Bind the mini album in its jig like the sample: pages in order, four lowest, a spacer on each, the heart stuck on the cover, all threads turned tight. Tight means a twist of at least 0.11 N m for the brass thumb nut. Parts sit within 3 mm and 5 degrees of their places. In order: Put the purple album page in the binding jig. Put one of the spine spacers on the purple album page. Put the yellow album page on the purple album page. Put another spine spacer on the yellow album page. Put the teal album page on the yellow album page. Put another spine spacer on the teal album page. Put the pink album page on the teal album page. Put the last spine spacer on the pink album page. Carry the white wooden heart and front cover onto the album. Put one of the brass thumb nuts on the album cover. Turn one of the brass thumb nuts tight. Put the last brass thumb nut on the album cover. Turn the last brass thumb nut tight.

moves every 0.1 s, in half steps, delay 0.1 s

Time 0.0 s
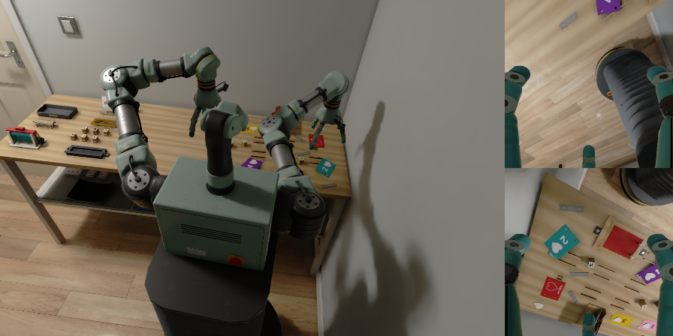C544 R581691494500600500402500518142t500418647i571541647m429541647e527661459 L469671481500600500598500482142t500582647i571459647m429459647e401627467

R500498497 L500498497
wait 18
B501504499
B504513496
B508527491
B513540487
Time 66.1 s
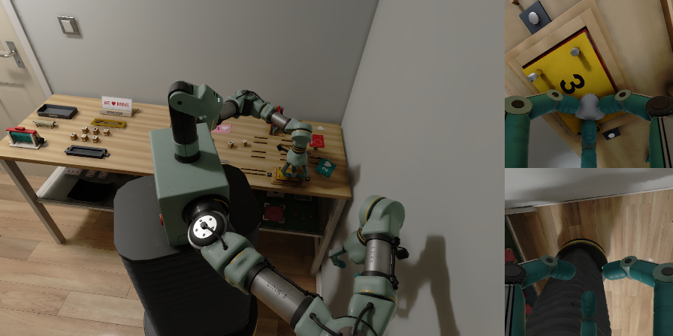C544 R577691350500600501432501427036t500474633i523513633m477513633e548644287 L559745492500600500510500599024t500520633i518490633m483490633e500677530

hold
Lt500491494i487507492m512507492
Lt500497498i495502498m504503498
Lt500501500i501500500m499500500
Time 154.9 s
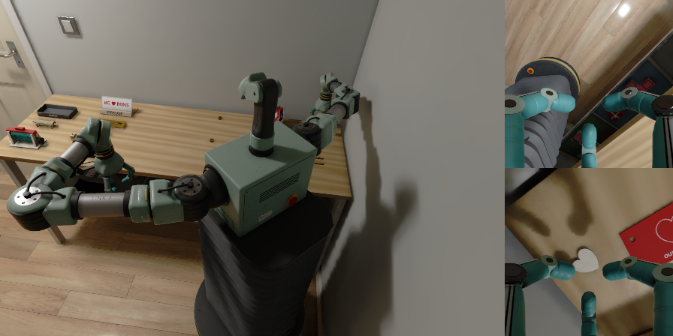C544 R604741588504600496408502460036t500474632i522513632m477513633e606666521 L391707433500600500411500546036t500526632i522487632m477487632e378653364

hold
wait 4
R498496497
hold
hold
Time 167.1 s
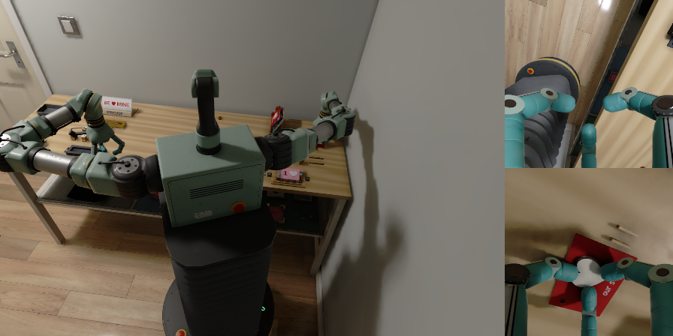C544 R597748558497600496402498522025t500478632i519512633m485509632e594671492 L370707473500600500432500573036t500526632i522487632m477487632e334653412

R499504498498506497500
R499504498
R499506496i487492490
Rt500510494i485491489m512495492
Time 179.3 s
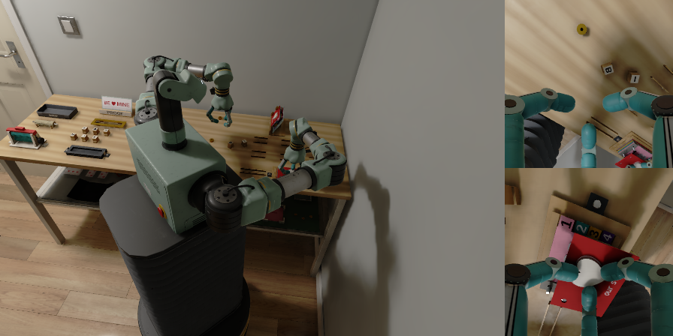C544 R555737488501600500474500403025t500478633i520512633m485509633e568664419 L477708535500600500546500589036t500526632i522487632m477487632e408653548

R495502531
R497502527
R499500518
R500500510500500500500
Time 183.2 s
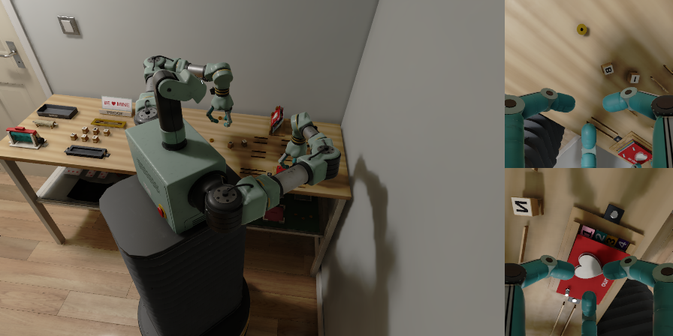C544 R557735494500600500474500403036t500474633i523513633m478513633e564663425 L477708535500600500546500589036t500526632i522487632m477487632e408653548

R517466448500494500500e530486453 L493510558500450500500t500497499i497501499m503501499
R530446416500492500500 L488522598500416500500t500498500i498501500m502501500
R536436394500492500500 L483528622503394500500t500499499i498501499m502501499
R543430379 L480538636503382500500t500500501i500500501m500501501
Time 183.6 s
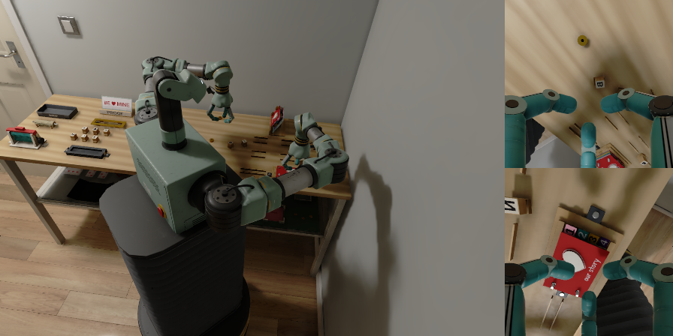C544 R561728484500600500478500403036t500474633i523513633m478513633e571658414 L476711548500600499510501599031t500523632i520488632m480488632e405656547

R544430374500496500500 L480544641503378500500t500499499i498501499m502502499
R547434371 L480550641502378499500t500501501i501500501m499500501
R546438370500502500500 L480556639502380499500t500500501m500500501
R548444369498506501500 L482562635503380500500t500500501i501500501
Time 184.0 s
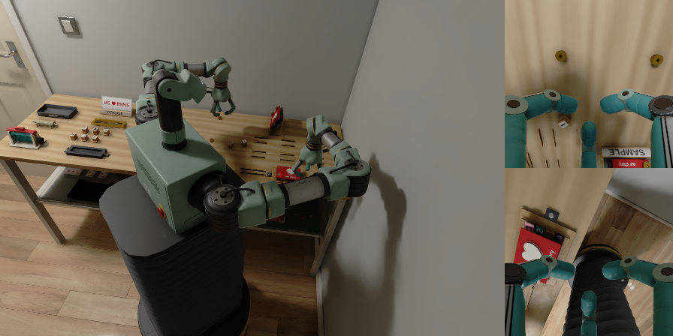C544 R567718466500600501479501402036t500474633i523513633m478513633e577652398 L473718568500600499451501587030t500523632i520489632m480489632e405659547

R548450366498510501500 L482568632503378500500
R550458365498514501500 L483572629503376500500
R548464366500518500500 L484576621503378500500
R539472384498518501500 L488570595503400500500
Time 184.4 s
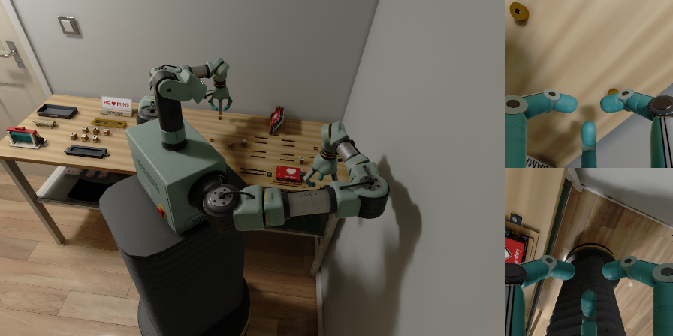C544 R575711444500600501474501404036t500474633i523513633m478513633e580647376 L470729591500600499406500535030t500523633i520488633m480489633e412665548

R529478412498514501500 L493560565503426500500
R517486448498508501500 L496538532502460499500
L499518513502482499500
R501496492
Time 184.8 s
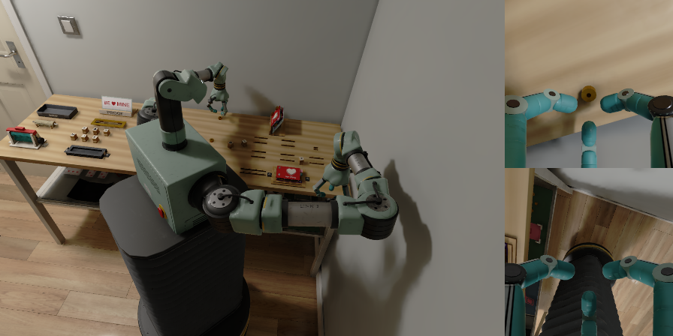C544 R580707430500600500467500406036t500474633i523513633m478513633e580645360 L468739602500600499400500494030t500523633i520488633m480489633e423671548

L500498497
hold
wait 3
L501494494
hold
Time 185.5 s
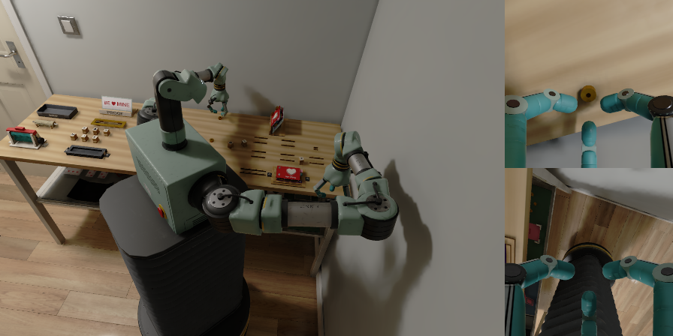C544 R580707430500600500466500406036t500474633i523513633m478513633e579645359 L469740602500600500400500494030t500523633i520488633m480489633e423672548

hold
hold
hold
L498514494
L496528491
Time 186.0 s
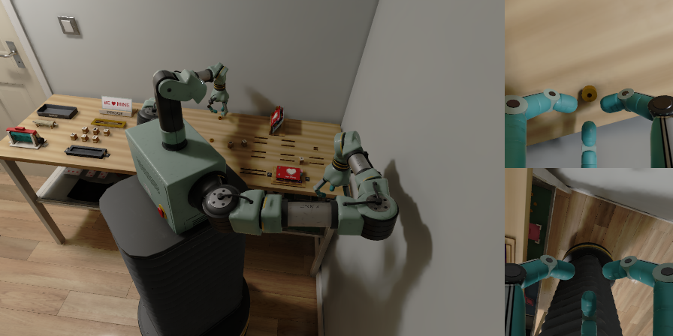C544 R580707430500600500466500406036t500474633i523513633m478513633e579645359 L469739602500600500400500494030t500523633i520488633m480489633e423672548

L496538491
L497534492
L499524496
L499516496
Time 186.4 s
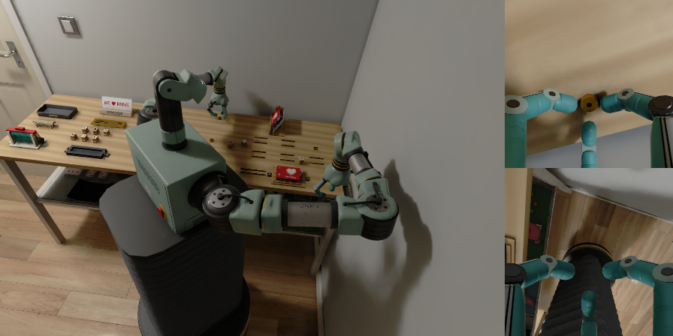C544 R580707430500600500466500406036t500474633i523513633m478513633e579645359 L468745601500600500400500494030t500523633i520488633m480489633e423674548

L500508497
L500504497
hold
hold
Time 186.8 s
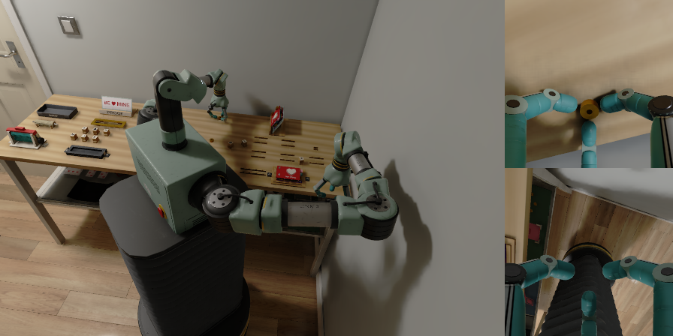C544 R580707430500600500466500406036t500474633i523513633m478513633e579645359 L468748601500600500400500494030t500523633i520488633m480489633e424676547

hold
Lt500495500i496502500m505503500
hold
Lt500495500i495502500m505503500
Lt500496500i495503500m505503499
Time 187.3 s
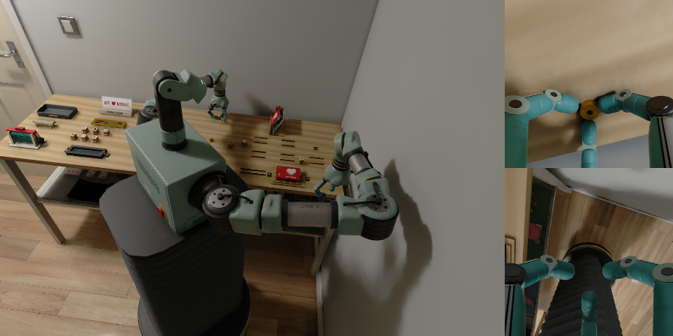C544 R580707430500600500466500406036t500474633i523513633m478513633e579645359 L468748601500600500400500494024t500520633i518490633m483491633e424676547

Lt500496500i496503500m505503499
Lt500501500i496503500m501500500
Lt500499498i497502498m504502498
Lt500494495i491505493m509506493
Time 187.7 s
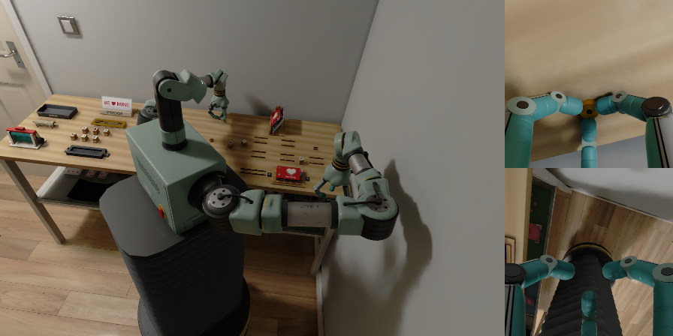C544 R580707430500600500466500406036t500474633i523513633m478513633e579645359 L468748601500600500400500494017t500517634i514492633m486492634e424676547

Lt500489493i488507490m514508489
Lt500492495i491505493m510506492
L499492496
L499486496m510507492
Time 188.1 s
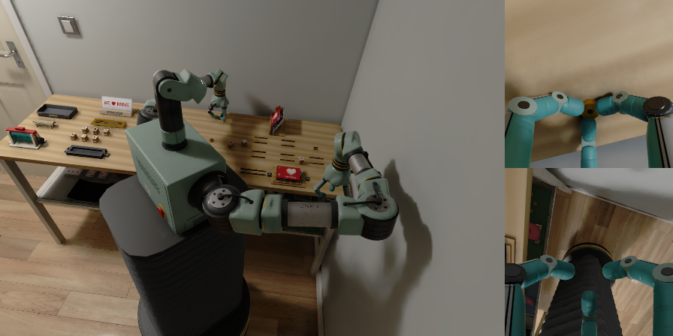C544 R580707430500600500466500406036t500474633i523513633m478513633e579645359 L468748601500600500400500494016t500517632i513493632m487492633e424676547

L499474496
L498462497
L499450496
L498444497
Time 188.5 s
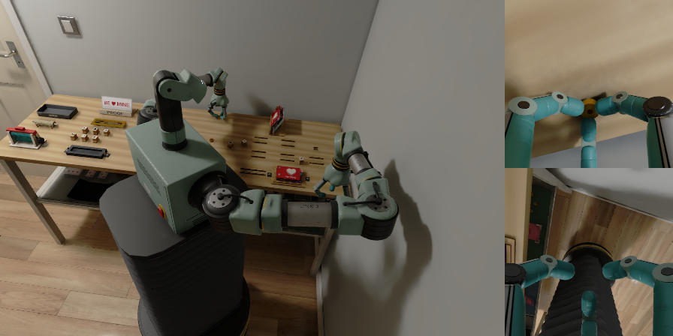C544 R580707430500600500466500406036t500474633i523513633m478513633e579645359 L468745601500600500400500494016t500517632i513493632m487492633e423674548

L499452496
L499468498
hold
hold
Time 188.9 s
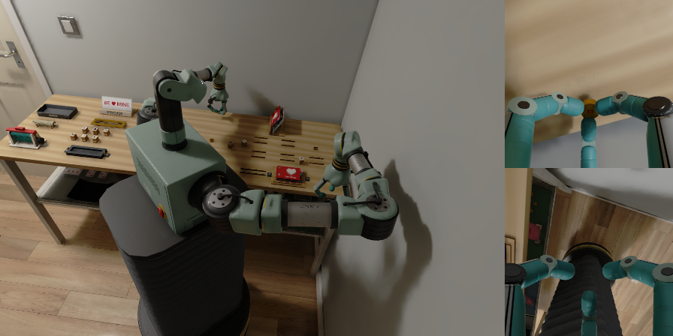C544 R580707430500600500466500406036t500474633i523513633m478513633e579645359 L468738601500600500400500494016t500517632i513493632m487492633e421671548

hold
L519490471500508500500
L541484445500516500500
L571476408500526500500t500493496i490505493m510508492
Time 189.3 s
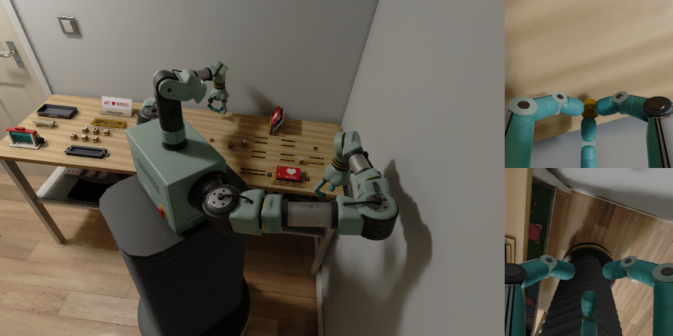C544 R580707430500600500466500406036t500474633i523513633m478513633e579645359 L470737599500600500400500496016t500517632i513493632m487492633e420670548

L589476388500532500500
L600476372500532500500
L605478369500532500500e540494500
L605480366500528500500
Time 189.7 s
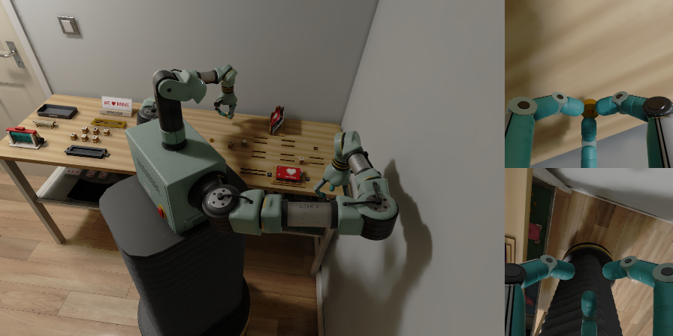C544 R580707430500600500466500406036t500474633i523513633m478513633e579645359 L482734584500600500401500511016t500517632i513492632m487492633e421670548

L606484368500526500500
L604488367500522500500t500492495i490506492m510509491
L605492369500518500500
L604496367499516498500i489506492m511509491
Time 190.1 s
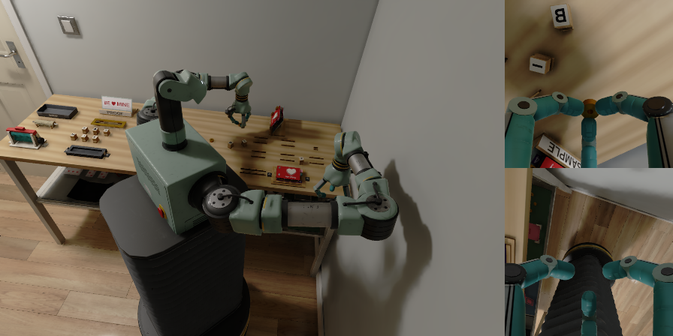C544 R581707430500600500466500406036t500474633i523513633m478513633e579645359 L499732563500600501403500526016t500517632i513492632m487492633e430669548

L606500368499514498500m511509490
L606504368499512498500
L605506369500508500500
L602510368
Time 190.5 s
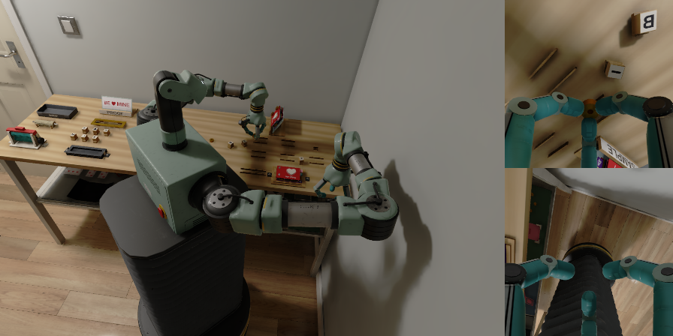C544 R581707430500600500466500406036t500474633i523513633m478513633e579645359 L517732541500600501406500534016t500517632i513492632m487493633e446671545

L602512368
L603516370499498498500
L601516374499494498500
R497498500 L584516391499492498500
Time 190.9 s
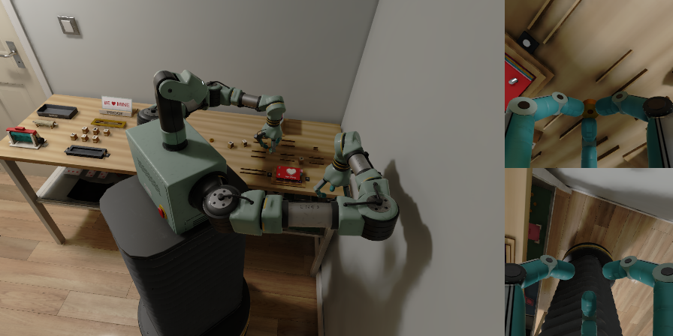C544 R581707430500600500466500406036t500474633i523513633m478513633e579645359 L535734520500600501407499535016t500517632i513492632m487493633e466675537

L563512417t500491495m512510490
L535506452499496498500i489507491m512510489
Lm512511489
Lt500490494i488507491
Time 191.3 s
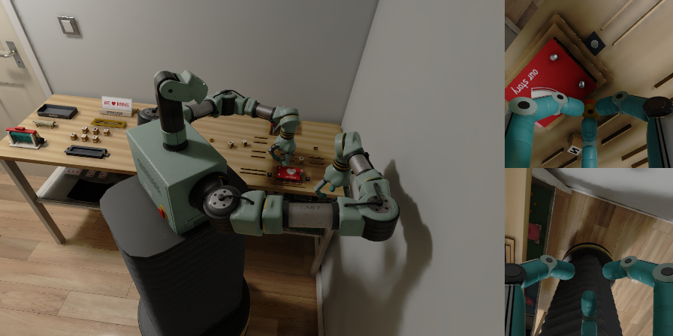C544 R581708430500600500466500406036t500474633i523513633m478513633e579645359 L547737504500600500405500532016t500517632i513492632m487493633e480677527

hold
Li488508490m513511488
Lt500489493m514511488
hold
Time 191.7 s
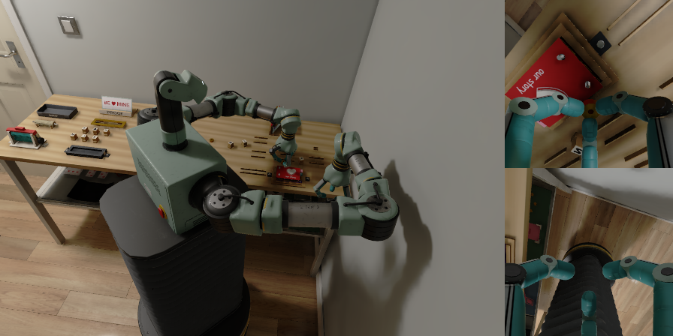C544 R581707430500600500466500406036t500474633i523513633m478513633e579645359 L548737504500600500405500532016t500517633i513493632m486493633e480678527

Lm514511487
L495498504
hold
hold
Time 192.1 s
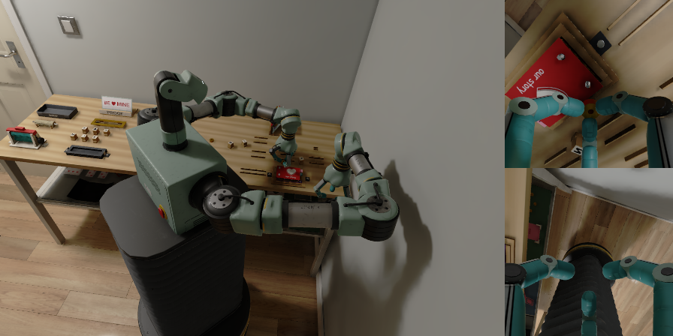C544 R581708430500600500466500406036t500474633i523513633m478513633e579645359 L547737504500600500405500532016t500517633i513493632m486493633e480678527

L496498501501500502500
hold
hold
hold
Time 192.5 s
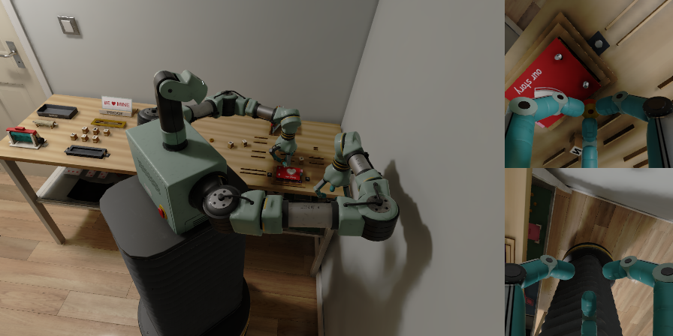C544 R581708430500600500466500406036t500474633i523513633m478513633e579645359 L547737504500600500405500532016t500517633i513493632m486493633e480677527

L488498487
L478498474
L475500469
L480500473
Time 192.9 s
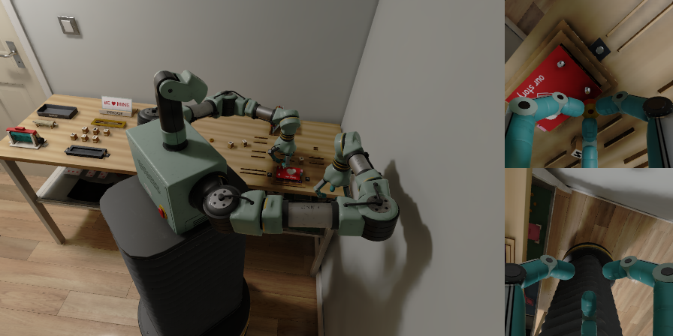C544 R581708430500600500466500406036t500474633i523513633m478513633e579645359 L546737502500600500405499532016t500517633i513493632m486493633e480678527

L488500484
L494502492
L496504498
L497506500
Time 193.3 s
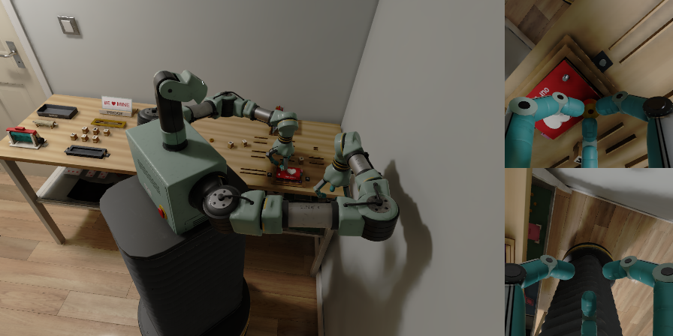C544 R581708430500600500466500406036t500474633i523513633m478513633e579645359 L544738499500600500405499532016t500517633i513493632m486493633e479679527

L497508500
L497508500
hold
Li489509491
